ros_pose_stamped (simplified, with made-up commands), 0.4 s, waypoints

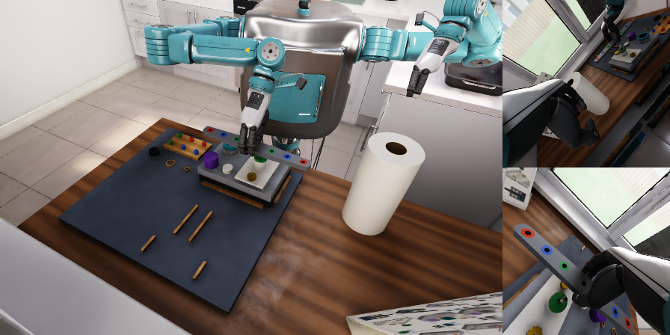R 481 -93 177, 1 0 -100, 94 -34 1, 35, tips 15 22 124, 24 72 125, 7 72 125. L 330 298 280, -1 0 -100, -87 50 1, 12, tips 17 -27 106, 18 -66 108, 7 -43 74. Base. Camera 1066 -28 650, -72 -9 -68, -14 99 2
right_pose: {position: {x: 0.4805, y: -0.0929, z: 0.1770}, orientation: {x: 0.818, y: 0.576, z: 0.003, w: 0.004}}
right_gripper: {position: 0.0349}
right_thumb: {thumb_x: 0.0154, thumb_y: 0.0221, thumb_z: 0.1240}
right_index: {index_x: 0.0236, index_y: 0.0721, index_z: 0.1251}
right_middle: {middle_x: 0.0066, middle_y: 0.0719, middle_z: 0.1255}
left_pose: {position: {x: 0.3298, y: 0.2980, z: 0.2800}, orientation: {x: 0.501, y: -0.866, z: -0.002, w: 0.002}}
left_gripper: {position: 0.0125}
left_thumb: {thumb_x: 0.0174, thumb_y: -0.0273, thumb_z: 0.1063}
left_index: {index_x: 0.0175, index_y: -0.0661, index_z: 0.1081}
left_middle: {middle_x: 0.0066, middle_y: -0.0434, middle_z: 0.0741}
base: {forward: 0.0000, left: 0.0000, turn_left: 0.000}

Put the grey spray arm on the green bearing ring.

right_pose: {position: {x: 0.4546, y: -0.0760, z: 0.1708}, orientation: {x: 0.814, y: 0.581, z: -0.001, w: 0.002}}
right_gripper: {position: 0.0200}
right_thumb: {thumb_x: 0.0163, thumb_y: 0.0383, thumb_z: 0.1200}
right_index: {index_x: 0.0226, index_y: 0.0635, index_z: 0.1232}
right_middle: {middle_x: 0.0061, middle_y: 0.0638, middle_z: 0.1224}
left_pose: {position: {x: 0.3299, y: 0.2984, z: 0.2802}, orientation: {x: 0.495, y: -0.869, z: -0.001, w: 0.000}}
left_gripper: {position: 0.0128}
left_thumb: {thumb_x: 0.0174, thumb_y: -0.0270, thumb_z: 0.1068}
left_index: {index_x: 0.0181, index_y: -0.0661, index_z: 0.1081}
left_middle: {middle_x: 0.0066, middle_y: -0.0436, middle_z: 0.0736}
base: {forward: 0.0002, left: 0.0003, turn_left: 0.000}
